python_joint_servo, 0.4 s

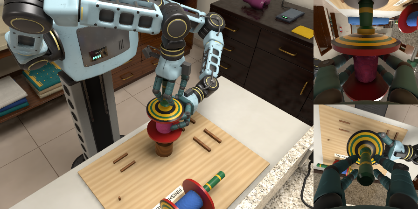R joints 139 8 -122 87 -38 76 135, 437 3 284, 0 1 -100, -24 97 1, 32, tips 18 -24 131, 19 24 131, -19 23 131, -19 -23 131. L joints 56 58 -85 111 -1 33 -29, 419 8 171, 8 -100 0, 100 8 0, 47, tips 19 32 130, 19 -32 131, -19 -32 131, -19 32 131. Torso joints 689. Base. Camera 831 -404 769, -55 49 -68, 66 75 1
right.servo_j([2.427, 0.133, -2.134, 1.526, -0.670, 1.322, 2.350])
right.gripper.move(0.032)
right.move_thumb(0.018, -0.024, 0.131)
right.move_index(0.019, 0.024, 0.131)
right.move_middle(-0.019, 0.023, 0.131)
right.move_ring(-0.019, -0.023, 0.131)
left.servo_j([0.983, 1.004, -1.482, 1.930, -0.017, 0.572, -0.502])
left.gripper.move(0.047)
left.move_thumb(0.019, 0.032, 0.130)
left.move_index(0.019, -0.032, 0.131)
left.move_middle(-0.019, -0.032, 0.131)
left.move_ring(-0.019, 0.032, 0.131)
torso.move(0.689)
base.move(0.000, 0.000, 0.000)

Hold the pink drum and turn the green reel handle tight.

right.servo_j([2.271, 0.180, -1.924, 1.524, -0.852, 1.429, 1.361])
right.move_middle(-0.019, 0.024, 0.131)
right.move_ring(-0.019, -0.024, 0.131)
left.servo_j([0.984, 1.005, -1.483, 1.932, -0.017, 0.572, -0.500])
left.gripper.move(0.032)
left.move_thumb(0.019, 0.012, 0.126)
left.move_index(0.019, 0.001, 0.119)
left.move_middle(-0.019, 0.001, 0.119)
left.move_ring(-0.019, -0.001, 0.119)
